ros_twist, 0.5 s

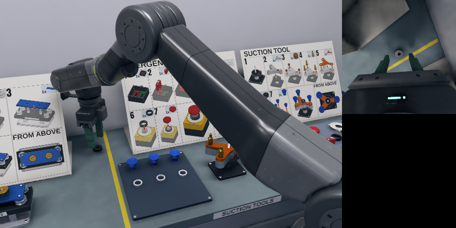R 772 51 47, 0 0 -100, 60 -80 0, 55. Base. Camera 8 401 548, 67 -59 -46, -67 -75 -1

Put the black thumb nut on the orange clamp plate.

twist: {linear: {x: -0.001, y: -0.004, z: -0.046}, angular: {x: 0.00, y: 0.00, z: 0.00}}
gripper: {position: 0.043}
cmd_vel: {linear: {x: 0.000, y: 0.000}, angular: {z: 0.000}}
